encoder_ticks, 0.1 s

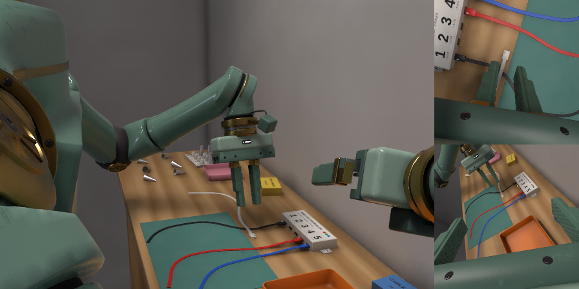R joints 48 35 -21 119 -111 84 -40, 486 -76 218, 14 92 -37, 95 -23 -23, 110. L joints 42 44 -18 114 126 -137 -173, 467 260 70, 2 -33 -94, -100 -6 0, 21. Torso joints 224. Camera 184 -483 403, 28 92 -27, 96 -29 0
2594,2441,1811,3400,788,3006,1596,110,2529,2553,1844,3349,3482,484,77,21,224

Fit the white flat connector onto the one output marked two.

2592,2441,1810,3399,789,3005,1594,110,2510,2495,1878,3335,3495,389,81,21,224
